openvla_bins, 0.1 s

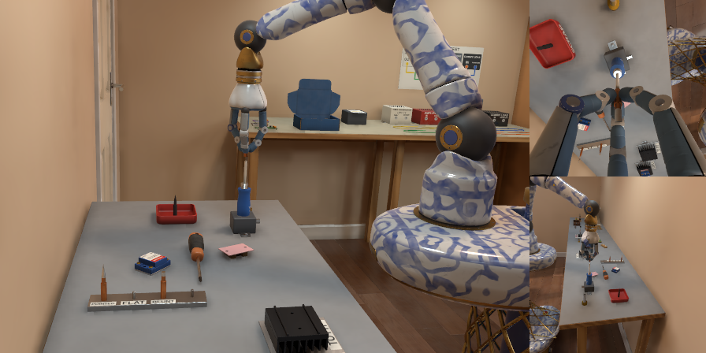R -44 -71 1285, -5 97 25, 80 18 -57, 5, tips 0 -11 146, 10 5 147, -9 5 146. Base. Camera 458, 5 -97 -25

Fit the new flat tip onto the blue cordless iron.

129 129 129 131 128 127 0 128 128 128 128 128 128 128 128 128 128 128 128
